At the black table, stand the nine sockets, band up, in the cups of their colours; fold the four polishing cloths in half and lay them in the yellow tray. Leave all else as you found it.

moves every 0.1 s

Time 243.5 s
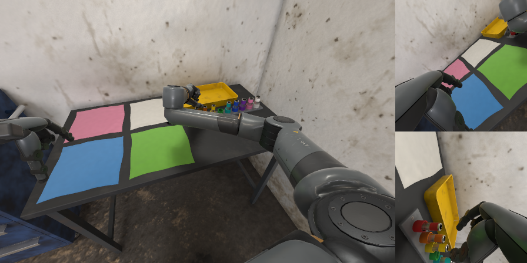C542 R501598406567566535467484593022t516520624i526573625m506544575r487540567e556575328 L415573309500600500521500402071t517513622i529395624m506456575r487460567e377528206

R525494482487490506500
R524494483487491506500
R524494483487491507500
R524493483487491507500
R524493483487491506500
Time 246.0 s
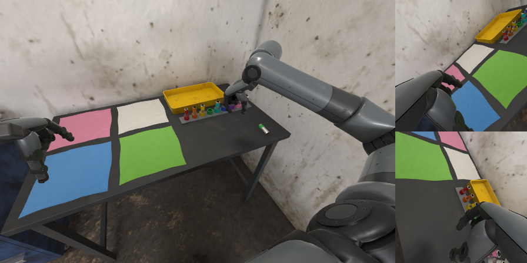C542 R538590378528596499423523560022t516520624i526573625m506544575r487540567e603560305 L415573309500600501521501402071t517513622i529395624m506456575r487460567e378528203

R503501501 B507500433
B507500428
B507499426
L501500500 B507499427
B507499431
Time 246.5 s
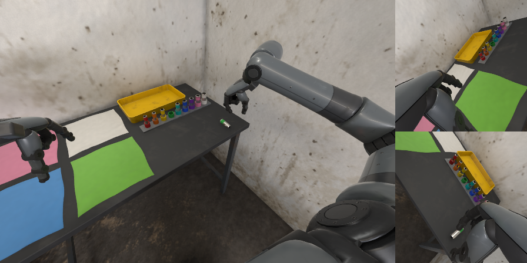C542 R538590378527596499423523560022t516520624i526573625m506544575r487540567e602559305 L415573309500600500521500402071t517513622i529395624m506456575r487460567e377528203

L500500500 B507500438
B505500449
B504500462
R499499499 L499500498 B502500476
R498499499 B503500492
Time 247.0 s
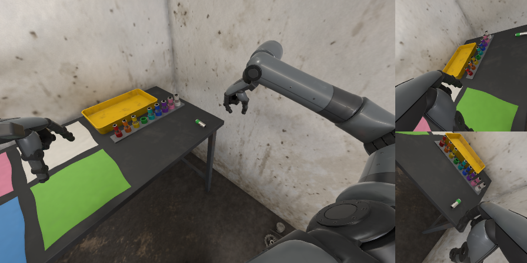C542 R538591378527596498423522560022t516520624i526573625m506544575r487540567e604559303 L415573309500600500521500402071t517513622i529395624m506456575r487460567e377528206

L498500499 B511500500
R498500500 B526500502
B540500501
B546500501
L499502504 B542500501
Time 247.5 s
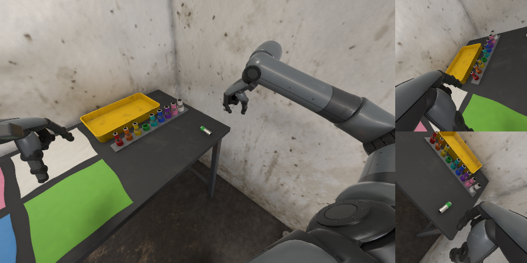C542 R538591378527596498423523560022t516520624i526573625m506544575r487540567e606559299 L415573309500600500521500402071t517513622i529395624m506456575r487460567e378527203

B529500500
B512500501
B502500509
B501500525
R499499500 L499500499 B505500543
